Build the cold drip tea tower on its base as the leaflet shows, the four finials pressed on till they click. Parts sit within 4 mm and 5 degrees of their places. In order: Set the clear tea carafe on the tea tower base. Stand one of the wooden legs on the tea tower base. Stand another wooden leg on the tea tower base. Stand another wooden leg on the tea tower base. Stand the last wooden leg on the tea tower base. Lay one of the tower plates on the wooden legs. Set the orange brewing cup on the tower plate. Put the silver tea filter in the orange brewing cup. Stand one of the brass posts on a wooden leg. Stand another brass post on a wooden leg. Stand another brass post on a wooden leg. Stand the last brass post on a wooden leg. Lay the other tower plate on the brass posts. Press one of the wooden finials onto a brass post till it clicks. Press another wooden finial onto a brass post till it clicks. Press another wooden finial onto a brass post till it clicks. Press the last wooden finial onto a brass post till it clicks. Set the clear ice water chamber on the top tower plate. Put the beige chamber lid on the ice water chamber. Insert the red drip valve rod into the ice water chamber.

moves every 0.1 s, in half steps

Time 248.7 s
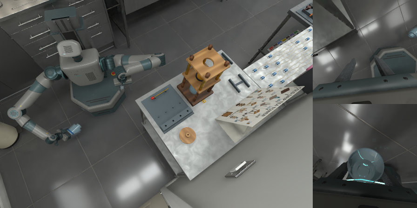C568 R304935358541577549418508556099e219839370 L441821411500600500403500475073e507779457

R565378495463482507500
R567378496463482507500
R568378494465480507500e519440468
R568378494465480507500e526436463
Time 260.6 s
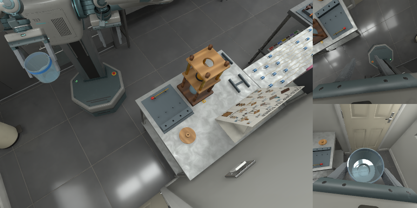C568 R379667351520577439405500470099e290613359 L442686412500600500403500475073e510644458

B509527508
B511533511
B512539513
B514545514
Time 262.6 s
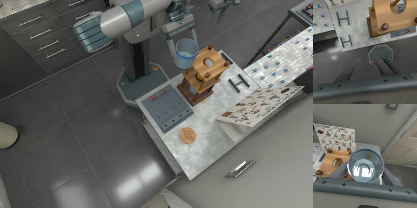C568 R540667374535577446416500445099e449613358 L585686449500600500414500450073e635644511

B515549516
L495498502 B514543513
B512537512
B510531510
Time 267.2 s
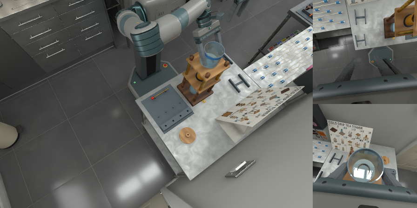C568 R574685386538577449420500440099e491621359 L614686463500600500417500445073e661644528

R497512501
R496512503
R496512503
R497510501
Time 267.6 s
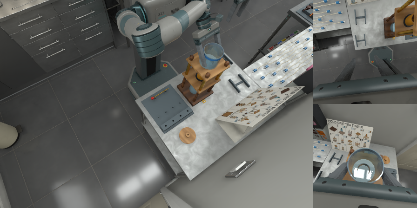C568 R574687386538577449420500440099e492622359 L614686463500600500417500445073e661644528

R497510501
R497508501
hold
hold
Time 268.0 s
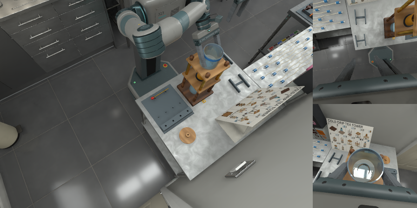C568 R574688386538576448420500440099e492622359 L614686463500600500417500445073e661644528

hold
R497498501
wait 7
R497498501500500500524
hold
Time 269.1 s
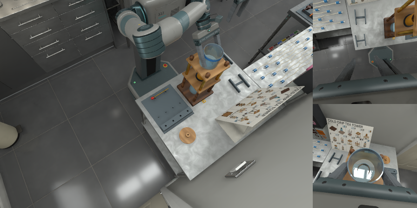C568 R574688386538577448420500440101e492622359 L614686463500600500417500445073e661644528

hold
hold
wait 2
R496486500
R496468500
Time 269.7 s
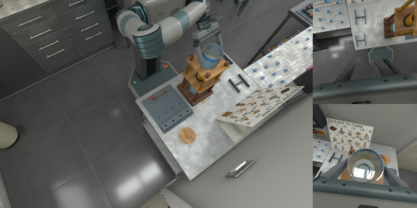C568 R574688386538577448420500440123e492622359 L614686463500600500417500445073e661644528

R496430500
R496398498
R494380490
R489380474
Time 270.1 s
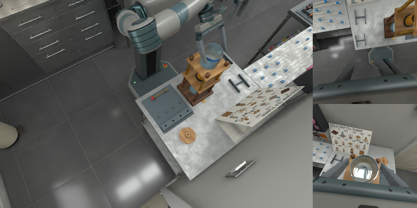C568 R574674386538577448420500440123e488617361 L614686463500600500417500445073e661644528

R479414441509500505500
R469456409515502510460
R464494388520502513460e433544456
R465516387519502512460
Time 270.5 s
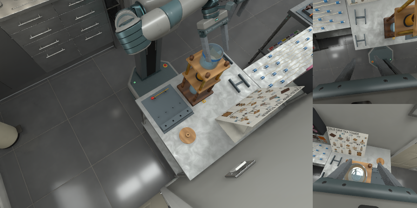C568 R570664374534582454420500441085e477618357 L614686463500600500417500444073e661644528

R470534403515502510472
R474552421510502507500
R476576429510502507500
R476598429511502508500
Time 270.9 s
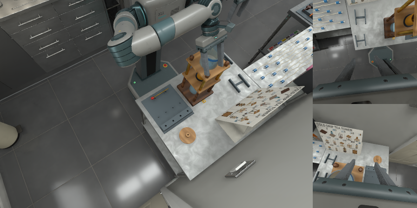C568 R567670360530586459419500441076e470627351 L614686463500600500417500444073e661644529

R475612423511502508500
R474618421511502508500e471578465
R474620421511502508500
R475618423511502508500
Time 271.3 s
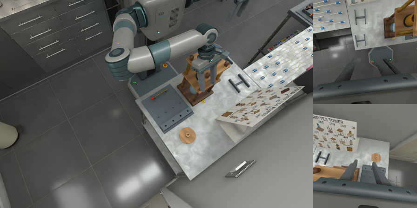C568 R563690346525591466418500442057e466639345 L614686463500600500417500445073e661645529

R475620426511502508500
R475622428511502508500
R475622426511502508500
R475622426511500508500
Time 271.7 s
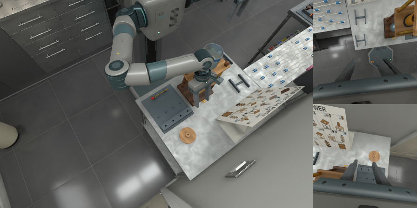C568 R560710334520594472418500443057e462652341 L614686463500600500417500445073e661645529

R477620427510500507500e491566486
R475622428510502507500
R475620428510502507500
R475622428511502508500
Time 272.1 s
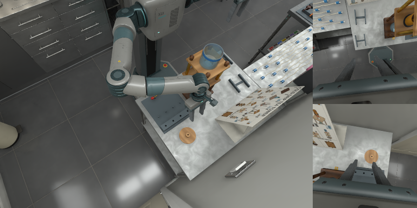C568 R557728324516596477418500443057e461663339 L614686463500600500417500445073e661645529

R476622429511502508500
R478622434511502508500
R481614445
R486602459505500503500
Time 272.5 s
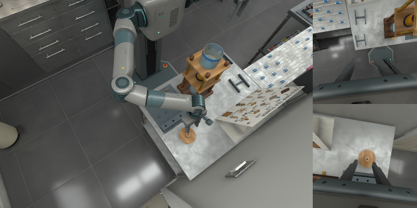C568 R553750311510598485417500444057e463674338 L614686463500600500417500444073e661645529

R491578475
R493554487
R497530496
R498516499
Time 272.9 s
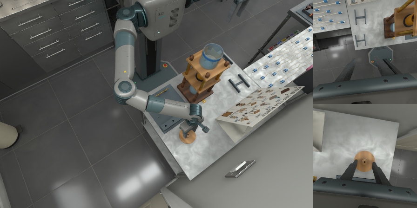C568 R552761308510599486417500444057e464680338 L614686463500600500417500445073e661644529

hold
hold
R499500502
hold
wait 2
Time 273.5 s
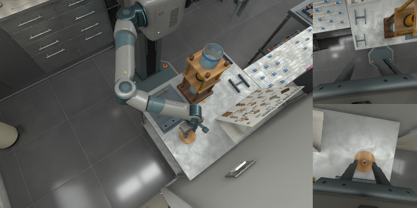C568 R552762308510598486417500444057e464680338 L614686463500600500417500445073e661645529

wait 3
R499508502
R497522501
R497540501
R497552501
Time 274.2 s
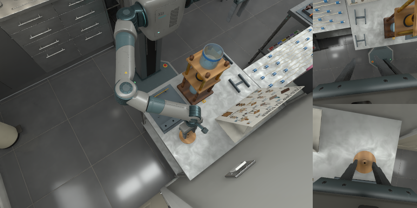C568 R552766308510599486417500444057e464682338 L614686463500600500417500445073e661645529

R497548501
R499536502
R499520502
hold
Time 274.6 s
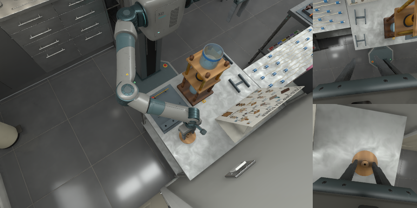C568 R552772308510599486417500444057e465686338 L614686463500600500417500445073e661645529

hold
hold
R497498501500500500462
hold
hold
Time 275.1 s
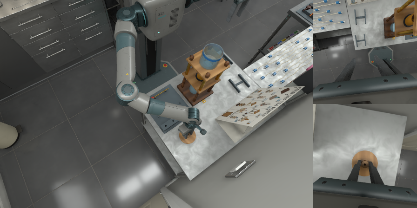C568 R552772308510599486417500444027e465686338 L614686463500600500417500445073e661645529

hold
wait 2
R497482501498500499490
R499462502e501474498
R499426506e502458496
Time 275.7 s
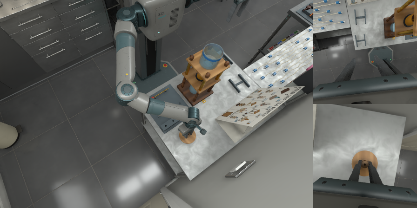C568 R552771307510598485417500444027e465685338 L614686463500600500417500445073e661645529

R502398514
R506376528
R507368542502500501500
R511366553
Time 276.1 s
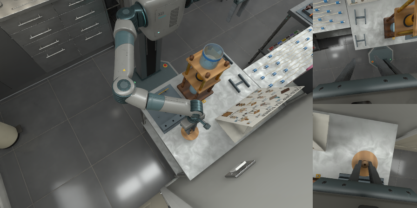C568 R553753311510598485417500444027e463675338 L614686463500600500417500444073e661644529

R511368560
R514370564
R513370566
R513370566e517426511
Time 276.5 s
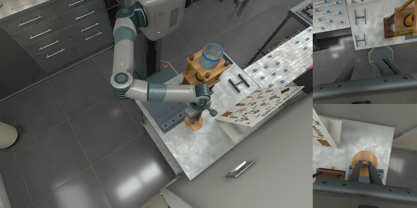C568 R555732320510598485417500444027e464664339 L614686463500600500417500444073e661644529

R511370565
R511370565
R511370565
R513370566
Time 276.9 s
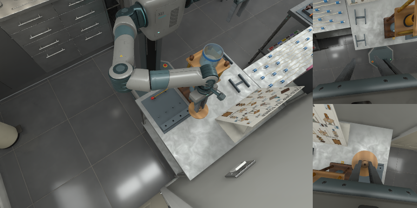C568 R557711331510598485417500444027e466652341 L614686463500600500417500445073e661644529

R513372566
R515372566e531424527
R514372568
R514374573
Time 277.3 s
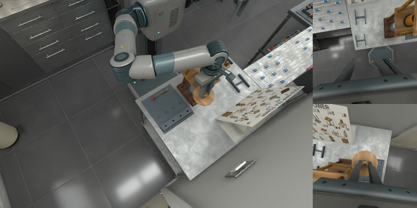C568 R560691341510598486417500444027e470640345 L614686463500600500417500445073e661645528

R514378577
R515382583
R519388589
R520402601
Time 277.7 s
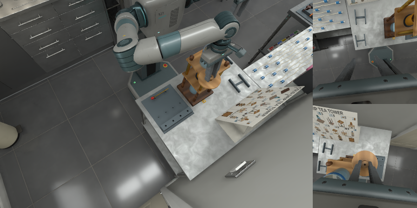C568 R563672354510598486417500444027e476629351 L614686463500600500417500445073e661645528

R523416611e542420554
R525436624e538416561
R527456629e543424561
R525478628e546448551
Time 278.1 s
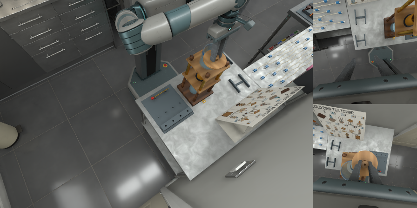C568 R567660373509598485417500444027e482616360 L614686463500600500417500445073e661644528

R523498616e546468538
R516516585e538486522
R510528555e527500509
R503528529
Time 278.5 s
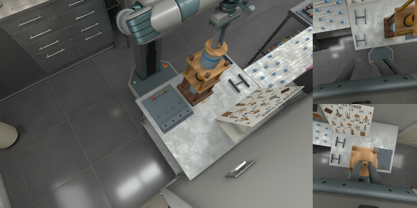C568 R571661388509598485417499444027e488611365 L614686463500600500417500444073e661644528

R498524512
R495516504
R497510501
R497504501
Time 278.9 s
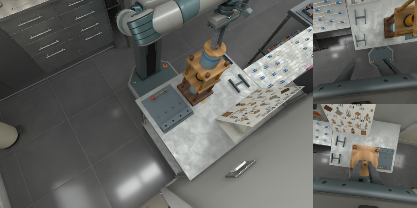C568 R571665390510599486417500444027e488613364 L614686463500600500417500445073e661645528

hold
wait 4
R494498499
hold
hold
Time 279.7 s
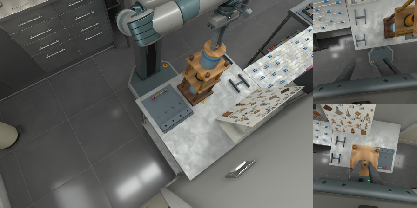C568 R571665390510599486417500444027e488613364 L614686463500600500417500445073e661645528

hold
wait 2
R497502501
R497506501
R497510501
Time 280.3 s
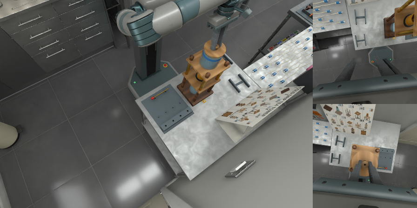C568 R571666390510599486417500444027e488613364 L614686463500600500417500445073e661645528

R497510501
R496510500
R496510500
R496510500
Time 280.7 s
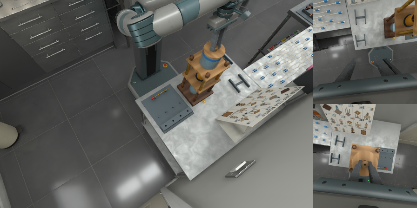C568 R571668390510599486417500444027e488614363 L614686463500600500417500445073e661645528

R497510501
hold
hold
hold
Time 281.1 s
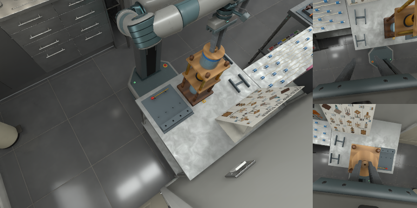C568 R571669390510599486417500444027e489615363 L614686463500600500417500445073e661645528

hold
R496500500500500500517
hold
hold
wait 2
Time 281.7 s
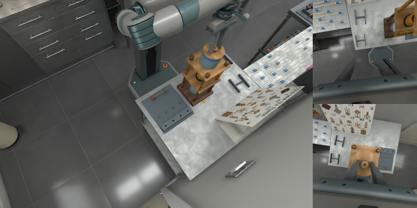C568 R571670389509599486417500444044e489615363 L614686463500600500417500445073e661645528

hold
R496482503
R495464502
R487444500503504499500
R473436495504508500500e477476510
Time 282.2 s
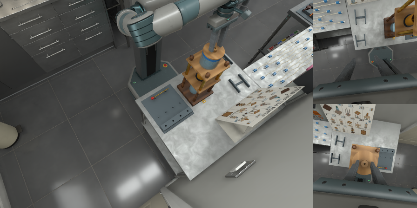C568 R571665390509599486417500444044e488613364 L614686463500600500417500445073e661645528

R457452491510520498500
R443476488517530498496
R432502487522538496500
R426516486525542495500
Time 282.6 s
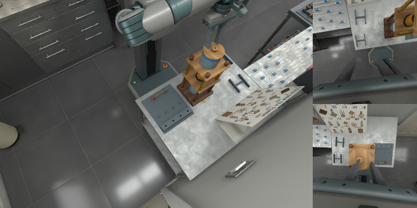C568 R563660388509599492410505457040e480612362 L614686463500600500417500445073e661644528

R418522484525544495500
R414524484525544495500e398532467
R412540483525544495500e392542466
R412560483525544495500e388554464
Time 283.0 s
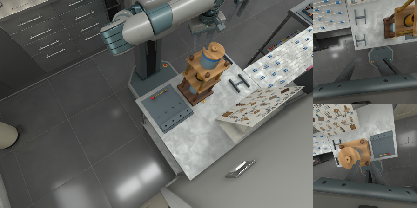C568 R551664385512599504403512481040e464617357 L614686463500600500417500444073e661645528

R416586483525544495500e389568462
R421604483525542495500e391580463
R422614484525542495500e390586469
R424620485524540497500e389590475
